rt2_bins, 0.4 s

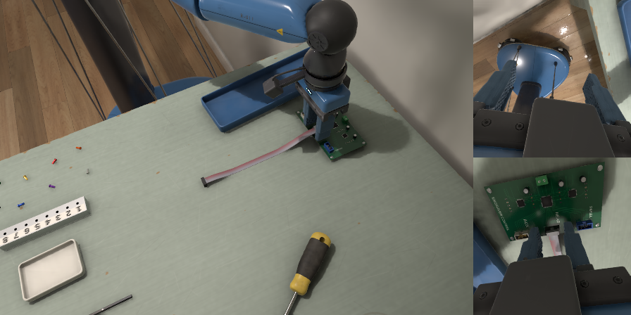R 577 -421 30, 0 0 -100, 59 -80 0, 32. L 454 -84 116, 0 0 -100, 0 -100 0, 94. Camera 573 -884 597, -20 53 -82, 97 21 -10

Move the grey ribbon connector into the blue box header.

0 128 128 128 128 128 128 252 128 128 128 128 128 128 0
